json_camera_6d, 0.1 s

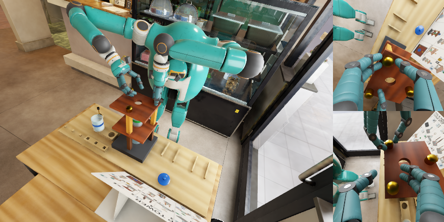R -136 -98 704, 59 77 24, -43 55 -72, 50, tips 0 -34 146, 12 34 146, -12 33 147. L -44 -52 676, -15 73 66, -1 67 -74, 28, tips 0 23 146, 12 -22 147, -12 -22 147. Base. Camera 751, 15 -73 -67
{"right": {"position": [-0.136, -0.098, 0.704], "rotation": [0.689, -0.316, -0.652, -0.428, 0.549, -0.718], "gripper": 0.050, "thumb": [0.000, -0.034, 0.146], "index": [0.012, 0.034, 0.146], "middle": [-0.012, 0.033, 0.147]}, "left": {"position": [-0.044, -0.052, 0.676], "rotation": [0.988, 0.122, 0.090, -0.015, 0.670, -0.742], "gripper": 0.028, "thumb": [0.000, 0.023, 0.146], "index": [0.012, -0.022, 0.147], "middle": [-0.012, -0.022, 0.147]}, "base": [0.000, 0.000, 0.000]}

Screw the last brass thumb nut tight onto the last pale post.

{"right": {"position": [-0.136, -0.097, 0.706], "rotation": [0.687, -0.309, -0.658, -0.430, 0.557, -0.711], "gripper": 0.050, "thumb": [0.000, -0.034, 0.146], "index": [0.012, 0.034, 0.146], "middle": [-0.012, 0.032, 0.147]}, "left": {"position": [-0.044, -0.052, 0.676], "rotation": [0.988, 0.124, 0.087, -0.019, 0.670, -0.742], "gripper": 0.028, "thumb": [0.000, 0.023, 0.146], "index": [0.012, -0.022, 0.146], "middle": [-0.012, -0.022, 0.147]}, "base": [0.000, 0.000, 0.000]}
